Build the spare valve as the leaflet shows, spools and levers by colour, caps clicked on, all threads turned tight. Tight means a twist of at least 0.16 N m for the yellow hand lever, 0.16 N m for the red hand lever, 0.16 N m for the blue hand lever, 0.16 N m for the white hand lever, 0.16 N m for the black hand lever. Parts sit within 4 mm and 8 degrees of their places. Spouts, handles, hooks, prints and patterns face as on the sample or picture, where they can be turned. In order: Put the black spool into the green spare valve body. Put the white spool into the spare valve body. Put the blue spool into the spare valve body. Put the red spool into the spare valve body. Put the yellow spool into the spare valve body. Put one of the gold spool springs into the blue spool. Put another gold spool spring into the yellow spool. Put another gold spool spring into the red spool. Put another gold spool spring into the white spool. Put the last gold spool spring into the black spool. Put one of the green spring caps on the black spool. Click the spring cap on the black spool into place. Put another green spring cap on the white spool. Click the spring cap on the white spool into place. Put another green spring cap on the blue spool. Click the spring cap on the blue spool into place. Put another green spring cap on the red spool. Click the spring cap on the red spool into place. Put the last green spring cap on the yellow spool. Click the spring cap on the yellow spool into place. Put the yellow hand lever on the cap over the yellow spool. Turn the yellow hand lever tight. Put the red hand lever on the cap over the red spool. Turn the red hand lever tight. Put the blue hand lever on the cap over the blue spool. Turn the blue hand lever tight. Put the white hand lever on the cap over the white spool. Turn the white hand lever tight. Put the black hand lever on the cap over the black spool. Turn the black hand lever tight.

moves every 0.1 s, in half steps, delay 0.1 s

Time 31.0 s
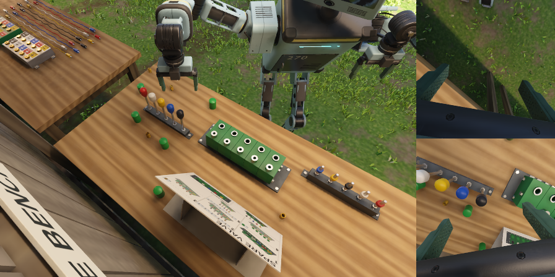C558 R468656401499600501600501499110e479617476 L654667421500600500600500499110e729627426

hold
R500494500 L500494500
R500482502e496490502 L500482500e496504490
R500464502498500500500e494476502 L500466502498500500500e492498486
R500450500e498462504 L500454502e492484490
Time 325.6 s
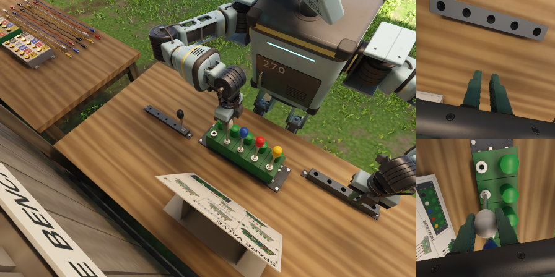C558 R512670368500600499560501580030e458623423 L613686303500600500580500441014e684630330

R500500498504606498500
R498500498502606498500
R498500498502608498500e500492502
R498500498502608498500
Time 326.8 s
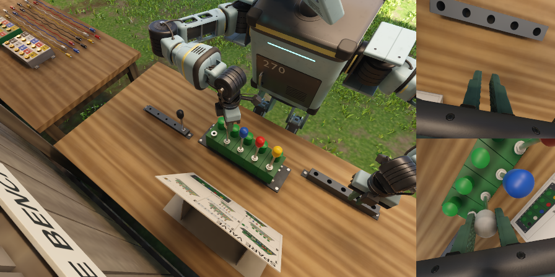C558 R512671368501600499499499400030e458618423 L613686303500600500580500441014e684630330

hold
hold
R496500500502500500500
R496500500502492500512
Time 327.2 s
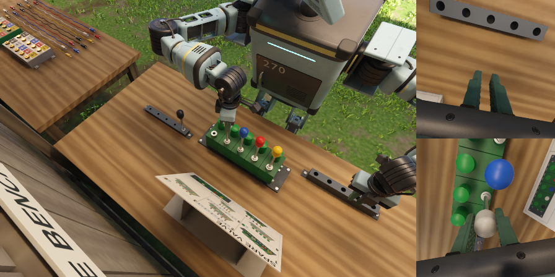C558 R512671368501600499481499402030e458618423 L613686303500600500580500441014e684630330

R496500500502454500500
R498502500500412500500e500504498
R500502500498396500500
R500500500498392500500
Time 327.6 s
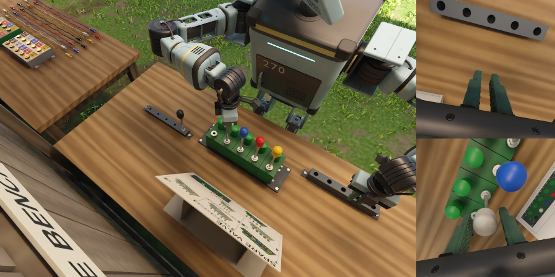C558 R512671368501600500514500401042e458618423 L613686303500600500580500441014e684630330

R500498500498390500500
R500500500498390500500e502504498
R500500500498392500500
R500500500498392500500
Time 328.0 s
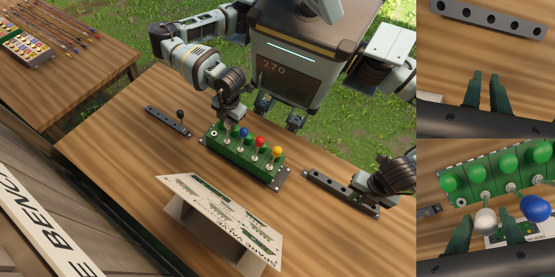C558 R512671368500600500587499451042e458620423 L613686303500600500580500441014e684630330

R500502500500390500500
R500500500498390500500e500504498
R500500500498390500500
R500500500498390500500
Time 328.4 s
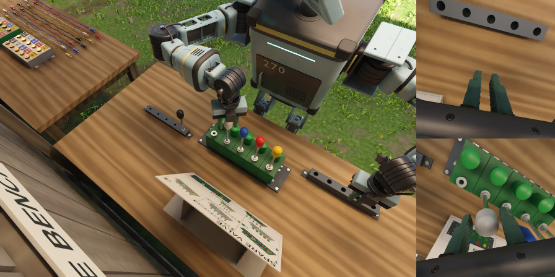C558 R512671368500600500595500531042e458622423 L613686303500600500580500441014e684631330

R500500500498392500500
R500500500498392500500e500502500
R500500500498392500500
R500500500498390500500
